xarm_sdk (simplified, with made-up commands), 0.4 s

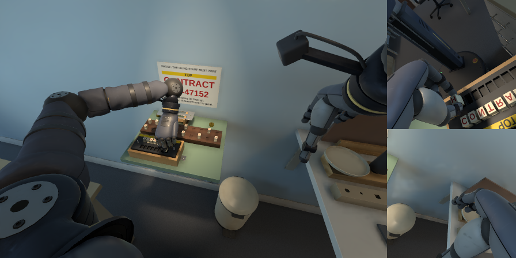R 423 -38 1129, 0 0 -100, 100 0 0, 96, tips 15 -12 123, 21 106 124, 4 106 125, -13 107 122, -28 104 102. L 403 344 882, 0 0 -100, 95 32 0, 3, tips 16 -33 124, 16 -59 125, 6 -44 67, -10 -41 59, -22 -40 54. Camera 120 43 1351, 62 38 -69, 52 -85 0
right.set_servo_cartesian([423.4, -37.7, 1128.5, -180.0, 0.0, 90.0])
right.set_gripper_position(850)
right.move_thumb(14.9, -12.0, 123.1)
right.move_index(21.1, 105.6, 124.2)
right.move_middle(3.9, 106.3, 125.3)
right.move_ring(-12.5, 106.7, 121.6)
right.move_little(-28.2, 104.4, 102.2)
left.set_servo_cartesian([403.1, 344.4, 882.4, -179.8, 0.0, 108.8])
left.set_gripper_position(29)
left.move_thumb(15.9, -33.0, 124.3)
left.move_index(15.8, -58.6, 125.5)
left.move_middle(6.5, -44.0, 67.1)
left.move_ring(-9.8, -41.4, 59.5)
left.move_little(-21.7, -40.3, 53.8)

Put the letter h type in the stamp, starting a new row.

right.set_servo_cartesian([423.9, -37.9, 1128.2, -180.0, 0.0, 90.0])
left.set_servo_cartesian([403.2, 344.5, 879.0, -179.7, -0.3, 108.6])
left.set_gripper_position(0)
left.move_thumb(17.0, -38.7, 123.3)
left.move_index(16.5, -53.6, 124.2)
left.move_middle(6.4, -43.7, 67.3)
left.move_ring(-9.9, -40.9, 60.2)
left.move_little(-21.2, -40.4, 54.5)
